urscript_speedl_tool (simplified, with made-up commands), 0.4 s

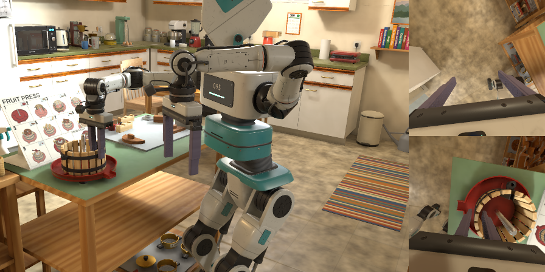R -382 540 1409, 0 100 0, -85 0 52, 30. L -48 386 983, 0 100 0, -53 0 85, 128. Base. Camera 630, 1 30 95, 100 -4 0

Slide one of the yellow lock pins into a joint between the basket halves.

right: speedl(in_tool([0.000, 0.001, -0.025, 0.00, 0.00, 0.00]), a=5)
right: rq_move(196)
left: speedl(in_tool([0.000, 0.000, 0.000, 0.00, 0.00, 0.00]), a=5)
left: rq_move(0)
set_base([0.000, 0.000, 0.000])
